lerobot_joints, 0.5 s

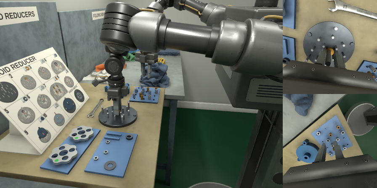R joints 117 32 -125 121 -62 10 104, 460 -240 958, 0 0 -100, -94 34 0, 25. L joints 98 -2 -114 80 -67 12 -6, 540 19 880, 0 0 -100, 4 -100 0, 25. Torso joints 721. Base. Camera 300 713 1306, 17 -89 -43, -98 -19 0
{"right_j1.pos": 117.2, "right_j2.pos": 31.7, "right_j3.pos": -124.6, "right_j4.pos": 120.6, "right_j5.pos": -62.0, "right_j6.pos": 10.2, "right_j7.pos": 104.0, "right_grip.pos": 23, "left_j1.pos": 98.1, "left_j2.pos": -1.7, "left_j3.pos": -114.5, "left_j4.pos": 79.7, "left_j5.pos": -67.1, "left_j6.pos": 12.1, "left_j7.pos": -5.7, "left_grip.pos": 22, "t1.pos": 721.4, "forward.pos": 0.0, "left.pos": 0.0, "turn_left.pos": 0.0}

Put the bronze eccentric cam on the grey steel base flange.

{"right_j1.pos": 117.2, "right_j2.pos": 31.7, "right_j3.pos": -124.6, "right_j4.pos": 120.5, "right_j5.pos": -62.0, "right_j6.pos": 10.3, "right_j7.pos": 103.9, "right_grip.pos": 23, "left_j1.pos": 97.3, "left_j2.pos": -1.9, "left_j3.pos": -114.8, "left_j4.pos": 79.3, "left_j5.pos": -66.7, "left_j6.pos": 11.6, "left_j7.pos": -6.0, "left_grip.pos": 32, "t1.pos": 721.3, "forward.pos": 0.0, "left.pos": 0.0, "turn_left.pos": 0.0}
